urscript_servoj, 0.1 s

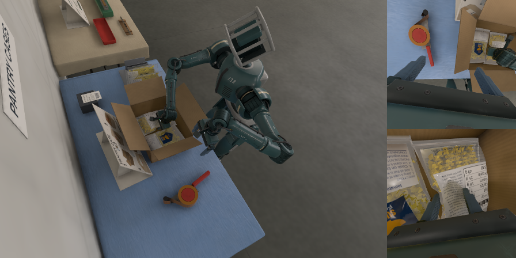R joints 86 -2 -112 72 71 -89 68, 508 -28 60, 26 -43 -87, 12 -88 47, 50. L joints 139 76 -111 112 109 -93 38, 403 338 360, 26 -17 -95, 1 -98 18, 110. Torso joints 368. Base. Camera 706 829 1240, -28 -52 -81, -94 33 11
servoj([1.4969, -0.0327, -1.9592, 1.2536, 1.2459, -1.5544, 1.1862]) # right
rq_move(140) # right
servoj([2.4194, 1.3327, -1.9370, 1.9486, 1.9090, -1.6153, 0.6696]) # left
rq_move(0) # left
set_torso([0.368])
set_base([0.000, 0.000, 0.0000])

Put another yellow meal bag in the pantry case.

servoj([1.5118, -0.0621, -1.9343, 1.2398, 1.2612, -1.5813, 1.1859]) # right
set_base([0.000, 0.000, 0.0001])
